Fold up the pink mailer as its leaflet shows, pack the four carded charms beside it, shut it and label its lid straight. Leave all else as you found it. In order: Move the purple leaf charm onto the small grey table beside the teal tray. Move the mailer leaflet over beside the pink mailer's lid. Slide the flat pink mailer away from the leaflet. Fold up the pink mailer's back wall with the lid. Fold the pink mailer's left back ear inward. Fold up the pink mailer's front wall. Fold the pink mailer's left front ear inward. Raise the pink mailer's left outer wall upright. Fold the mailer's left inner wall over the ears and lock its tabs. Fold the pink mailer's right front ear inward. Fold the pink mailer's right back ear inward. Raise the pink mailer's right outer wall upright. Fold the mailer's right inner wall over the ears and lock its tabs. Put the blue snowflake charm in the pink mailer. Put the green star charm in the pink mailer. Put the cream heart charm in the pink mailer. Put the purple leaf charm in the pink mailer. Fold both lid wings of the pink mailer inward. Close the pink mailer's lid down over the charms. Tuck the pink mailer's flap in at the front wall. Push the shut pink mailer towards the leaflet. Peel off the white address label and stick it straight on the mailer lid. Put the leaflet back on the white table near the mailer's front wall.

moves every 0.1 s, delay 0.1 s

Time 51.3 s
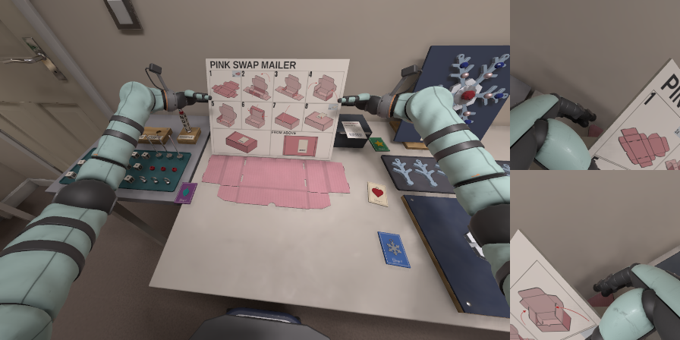C551 R562569375402508520522547585080t513490603i518586605m504590605e603571272 L462569385600509501505453412081t512511603i518413605m503411605e410575292

R518487493501509488500 L480487497503491511500
R515493485500504487500 L483493488502497512500
R510498476498498486500 L487498478501502514500
R502502467496495485500 L492502468500505516500
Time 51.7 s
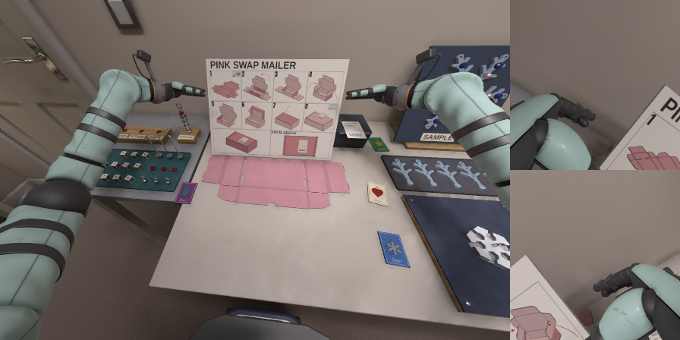C551 R570565372409526533541541581080t513490603i518586605m504590605e611564267 L454565384596526514524459412081t512511603i518412605m503411605e401571289

R494505460495493484500 L497505460498507516500
R488508458494491485500 L503508457497509516500
R484511460493489487500 L508511457496511515500
R488509472495492491500 L507508470496508510500
